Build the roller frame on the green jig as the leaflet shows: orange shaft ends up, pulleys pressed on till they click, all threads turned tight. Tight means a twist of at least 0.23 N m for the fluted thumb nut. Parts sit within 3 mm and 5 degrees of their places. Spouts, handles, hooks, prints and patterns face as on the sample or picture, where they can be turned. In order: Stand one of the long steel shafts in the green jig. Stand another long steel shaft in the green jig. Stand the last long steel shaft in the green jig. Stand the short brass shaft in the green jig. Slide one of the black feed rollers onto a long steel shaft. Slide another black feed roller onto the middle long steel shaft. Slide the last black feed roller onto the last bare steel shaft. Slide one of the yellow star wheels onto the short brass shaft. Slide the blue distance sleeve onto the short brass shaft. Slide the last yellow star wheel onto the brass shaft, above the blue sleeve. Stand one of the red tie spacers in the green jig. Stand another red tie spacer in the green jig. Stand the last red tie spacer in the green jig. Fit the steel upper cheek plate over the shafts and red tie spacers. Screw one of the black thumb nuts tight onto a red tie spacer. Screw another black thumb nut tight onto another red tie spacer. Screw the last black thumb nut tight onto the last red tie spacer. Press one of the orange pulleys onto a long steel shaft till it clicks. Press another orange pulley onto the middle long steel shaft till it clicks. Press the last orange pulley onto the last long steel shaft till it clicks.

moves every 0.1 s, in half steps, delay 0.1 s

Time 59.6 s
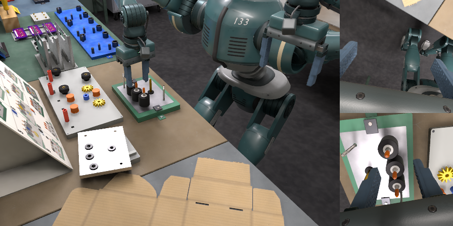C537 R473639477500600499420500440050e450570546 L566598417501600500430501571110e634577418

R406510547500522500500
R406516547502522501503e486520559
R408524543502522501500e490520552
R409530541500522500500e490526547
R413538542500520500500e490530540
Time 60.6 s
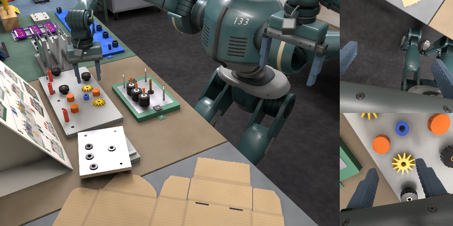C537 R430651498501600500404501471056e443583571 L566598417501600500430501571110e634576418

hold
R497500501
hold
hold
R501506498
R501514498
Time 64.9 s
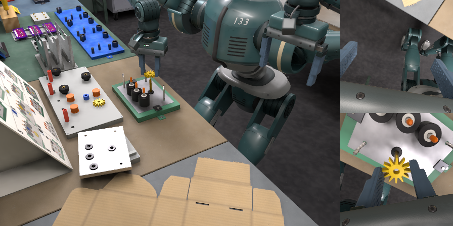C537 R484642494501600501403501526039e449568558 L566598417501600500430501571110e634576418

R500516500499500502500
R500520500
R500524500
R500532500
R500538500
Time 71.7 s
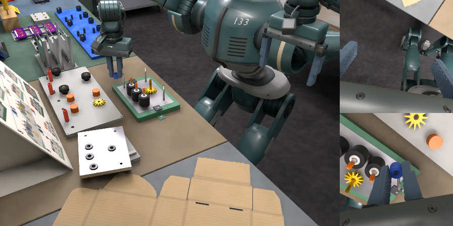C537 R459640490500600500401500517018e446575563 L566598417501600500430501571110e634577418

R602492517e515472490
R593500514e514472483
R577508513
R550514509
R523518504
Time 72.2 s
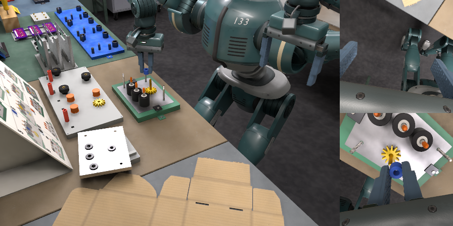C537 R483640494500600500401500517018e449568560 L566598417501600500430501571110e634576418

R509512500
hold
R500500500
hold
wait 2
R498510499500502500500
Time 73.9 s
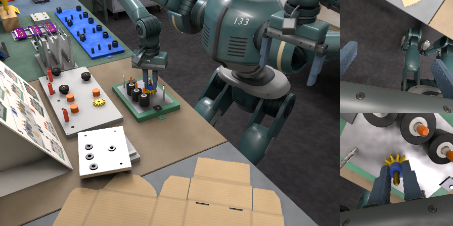C537 R484655494500600500402500518018e447573554 L567598417501600500430501571110e634576418

R500502500500500500513
hold
hold
hold
R500496500
R500486500
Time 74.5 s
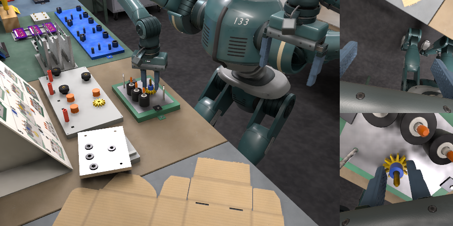C537 R484656494500600500402500518031e447573554 L566598417501600500430501571110e634577418

R500472500
R500450500
R496432498
R485436494500496500500
R470458488500492500507
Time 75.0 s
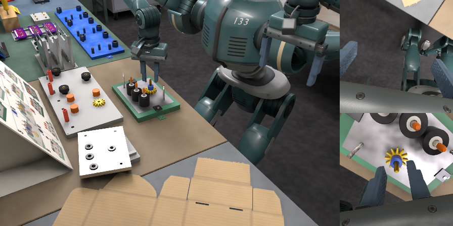C537 R484646494500600500402500518031e449570557 L566598417501600500430501571110e634576418

R445480479500482500500
R424494472500474500514e492516502
R409502466500466500500
R402506462500464500505
R404520463502466501500
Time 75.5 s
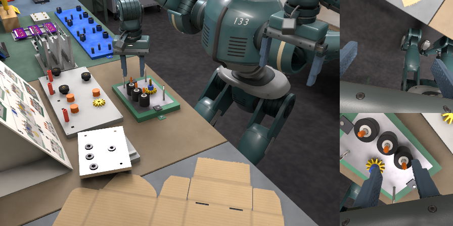C537 R468640488501600499400501499045e447572559 L566598417501600500430501571110e634577418

R408536464501470503505
R420548468499474502500
R432550474499478502500
R453540481500482500500
R473526487500488500500
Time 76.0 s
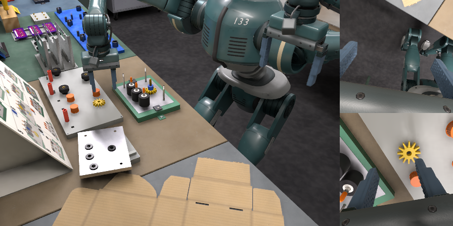C537 R446649479501600500404501473055e443582553 L566598417501600500430501571110e634577418

R486512492
hold
R500500500
hold
hold
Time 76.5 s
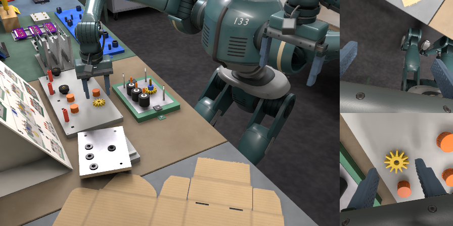C537 R442652477501600500405501468055e443584551 L566598417501600500430501571110e634577418

R500506500e502494501
R500514500
R500524500
R500530500
R500526500
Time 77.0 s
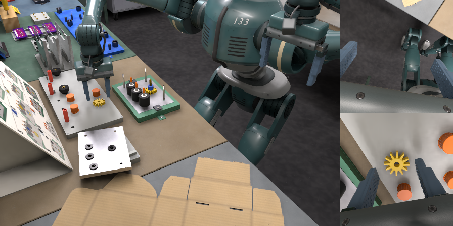C537 R442655477501600500405501468055e443584551 L566598417501600500430501571110e634576418

R502520501500500500495
R500512500
R500506500
R500502500
R500502500500500500460
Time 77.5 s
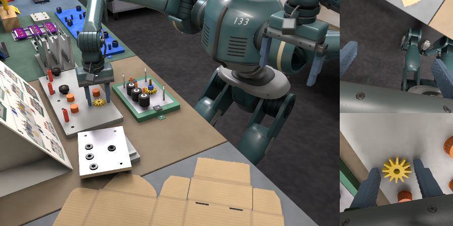C537 R442660477501600500405501468050e442586550 L566598417501600500430501571110e634576418

R500500500500500500460
R500500500500500500460
hold
R500498500
R500488500
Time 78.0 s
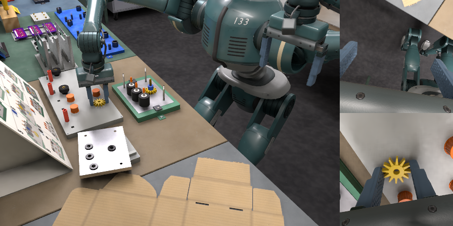C537 R442660477501600500405501468039e442586550 L566598417501600500430501571110e634576418

R502474501
R509454505
R520436509
R548432517500502500500
R574440527500504500500e512462527
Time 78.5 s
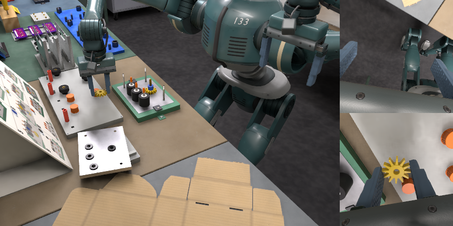C537 R445649479500600500405500469039e443583552 L566598417501600500430501571110e634576418

R589450533500504500500e514462528
R592460536500504500500e513468526
R597476539501504498500e511474517
R600494539501504498500e510478510
R591508534501504498500
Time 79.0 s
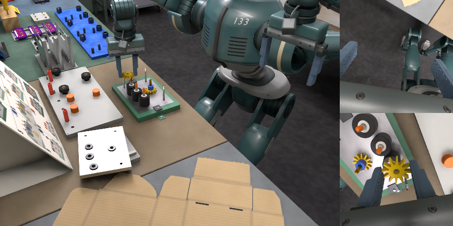C537 R469639488500600500404500472039e446574559 L566598417501600500430501571110e634576418

R578514529
R553514520501502498500
R532512513
R513508505
hold
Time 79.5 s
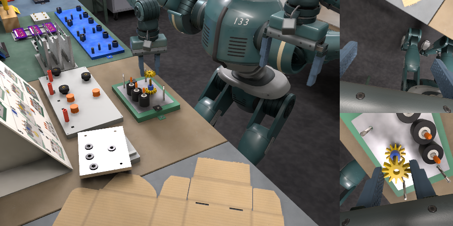C537 R484642494500600500403500474039e448571558 L566598417501600500430501571110e634577418

hold
R500500500
R500502500
R500508500
R500516500
R500520500
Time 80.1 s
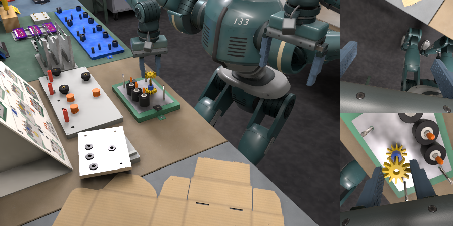C537 R484643494501600500403501474039e448572558 L566598417501600500430501571110e634577418

R500522500
R500528500
R500532500
R500528500e499504490
R500518500
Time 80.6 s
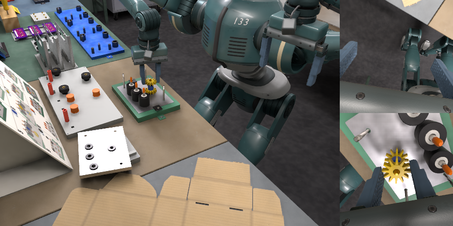C537 R484650494501600500403501474039e446574556 L566598417501600500430501571110e634577418

R500510500
R500504500
hold
hold
R500502500500500500514
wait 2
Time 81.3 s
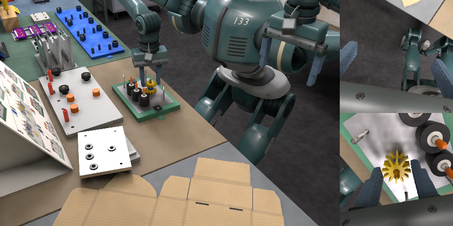C537 R484652494501600500403501474047e446574555 L566598417501600500430501571110e634577418

hold
R500494500
R500482500
R496462500
R490440501
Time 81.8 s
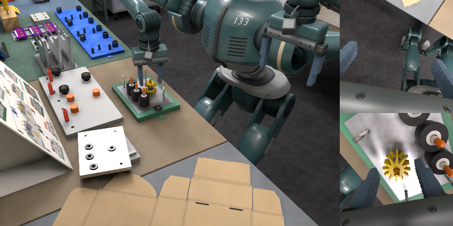C537 R484650494501600500403501474053e447574556 L566598417501600500430501571110e634576418

R464442508500498500496
R428464515500494500500
R401488523500492500500e492526564
R391500525500492500500
R392502523500492500494
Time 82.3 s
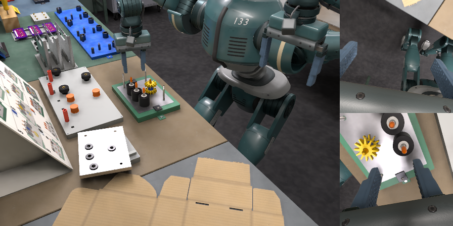C537 R468640497501600500405501470049e446575568 L566598417501600500430501571110e634577418

R392506523502490501500
R391510525501490503500
R394512524501490503500e497522526
R394512524500492500494e498518517
R392512523500492500500e497516510
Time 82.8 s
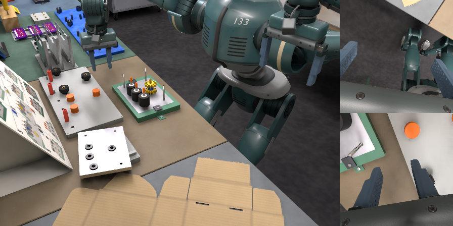C537 R439642503501600500408500462038e445583578 L566598417501600500430501571110e634577418

R394512524499492502497e496514503
R394510522501490503500
R393510521501490503497
R392512523500490500500
R399510522500492500500
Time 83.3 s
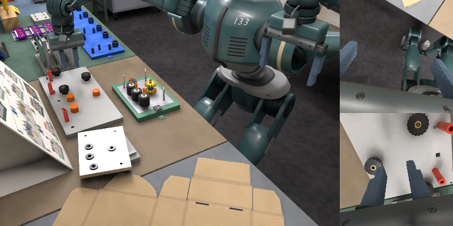C537 R411645509500600500411500455031e443587578 L566598417501600500430501571110e634577418

R411508517499492502500
R430506512499494502497
R452504508499496502500
R475502504
hold
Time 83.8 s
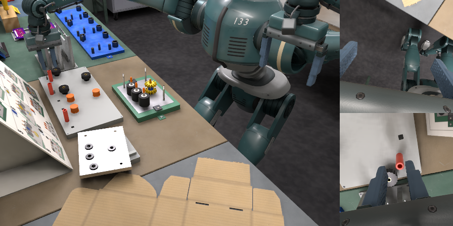C537 R392647513501600499413500450028e441590571 L566598417501600500430501571110e634577418

R498500499
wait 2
R500508500
R500518500
R500532500500498500500
R498540499
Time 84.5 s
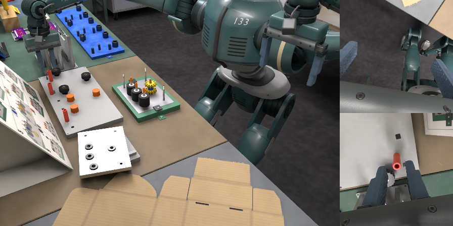C537 R391648513500600499413500450028e441591570 L566598417501600500430501571110e634577418

R498536499
R500526500500500500494
R501514498e498498495
R501508498
hold
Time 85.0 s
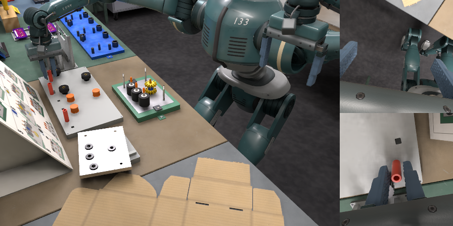C537 R391656513500600499414500449022e440593570 L566598417501600500430501571110e634576418

hold
R499500502502500501478
hold
hold
hold
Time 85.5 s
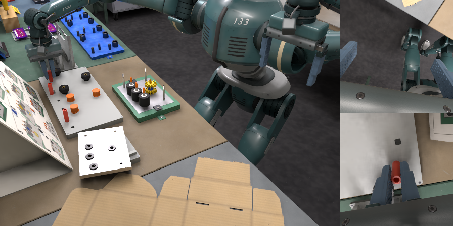C537 R391657513500600500414500449013e440593570 L566598417501600500430501571110e634576418

R500498500
R500488500
R503474499
R514452499
R532440499
R566452500
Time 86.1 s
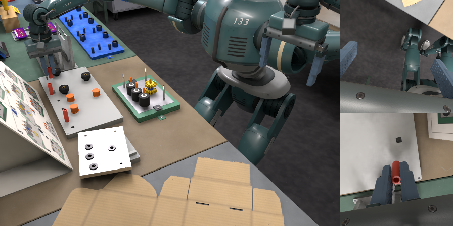C537 R392651513500600500414500449013e441591571 L566598417501600500430501571110e634576418

R597476498
R610488499
R613490498
R613490498e514494537
R616490497e511494529
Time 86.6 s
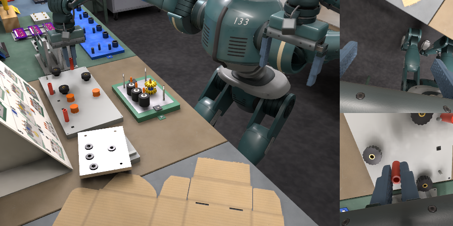C537 R416644513499600500414499449012e444589583 L566598417501600500430501571110e634576418

R616490497e509494521
R615492499e507492515
R613492498499502497500
R614490496
R614490496
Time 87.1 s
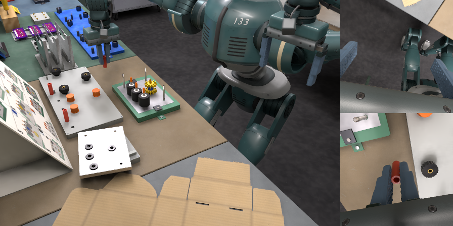C537 R446641513499600500414499450012e447587588 L566598417501600500430501571110e634576418

R611490497
R604490497e503466474
R593490496e504464468
R567494498e504472477
R542498498
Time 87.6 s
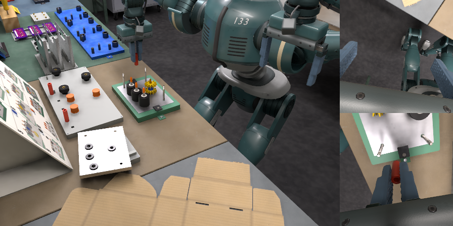C537 R473638512499600500413499450012e447580583 L566598417501600500430501571110e634576418

R519500499
R505500498
hold
hold
hold
R500510500
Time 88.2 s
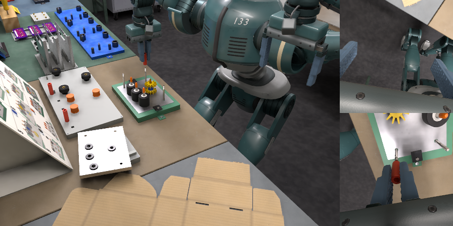C537 R479638512500600500413500450012e448578581 L566598417501600500430501571110e634577418

R500520500
R500526500
R500526500
R500530500
R500536500
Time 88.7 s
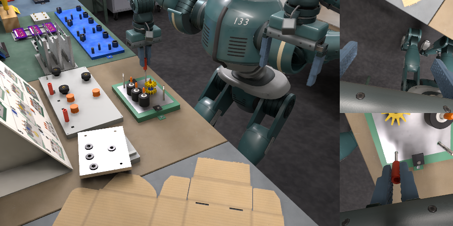C537 R479643512500600500413500450012e447579580 L566598417501600500430501571110e634577418

R500546500
R500554500
R502546501
R502530501e497504494
R500512500
